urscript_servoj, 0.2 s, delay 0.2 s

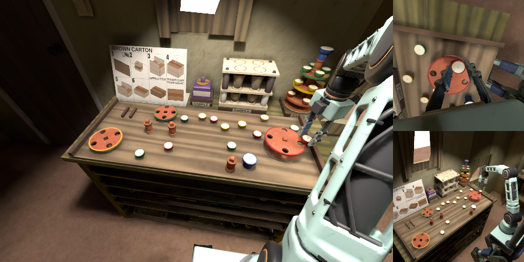R joints 22 28 -4 91 1 62 41, 503 -218 126, -1 -1 -100, -92 -39 1, 39. Torso joints 267. Base. Head 8 45. Camera 1 146 605, 70 10 -71, 14 -99 0
servoj([0.3768, 0.4904, -0.0674, 1.5801, 0.0241, 1.0802, 0.7214])
rq_move(184)
set_torso([0.267])
set_base([0.000, 0.000, 0.0000])
set_head([0.1364, 0.7862])

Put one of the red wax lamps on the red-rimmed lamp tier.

servoj([0.3660, 0.5223, -0.0616, 1.5532, 0.0308, 1.0641, 0.7301])
rq_move(203)
set_head([0.1375, 0.7877])
